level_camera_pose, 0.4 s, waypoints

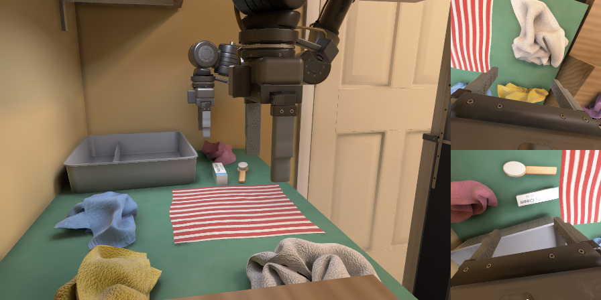R -62 166 933, 0 100 0, 17 0 -98, 110. L 50 107 403, 0 100 0, 17 0 -98, 110. Base. Camera 301, 0 24 97, 100 0 0
R485542483500600500517500402110 L513527351500600500517500402110 B500500500

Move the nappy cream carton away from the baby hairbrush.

R483542483500600500517500402110 L512527351500600500517500402110
